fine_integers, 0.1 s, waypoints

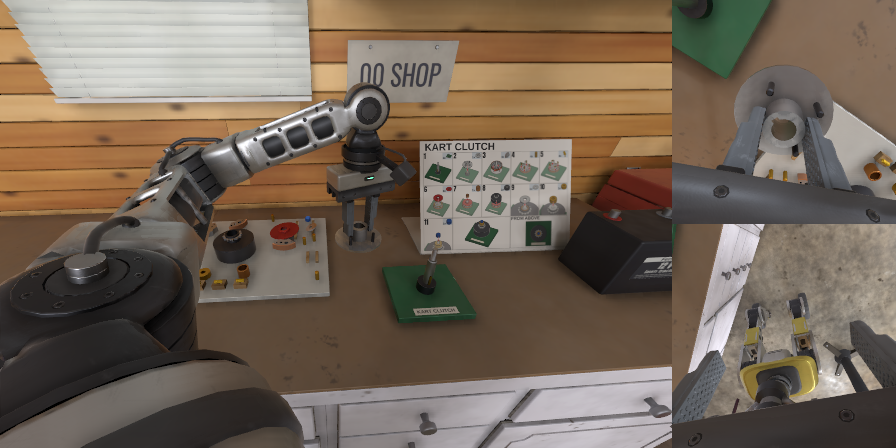R 326 -103 433, 0 0 -100, 0 -100 0, 110. L 390 350 180, 0 0 -100, -97 25 0, 33. Base. Head 50 33. Camera 97 68 446, 54 64 -54, 77 -64 0
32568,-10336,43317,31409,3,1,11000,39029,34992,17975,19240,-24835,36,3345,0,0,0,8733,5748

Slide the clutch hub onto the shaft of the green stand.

32547,-10347,43314,31416,1,1,11000,41944,29900,19064,13170,-28511,10,0,12,-11,-6,8647,5716
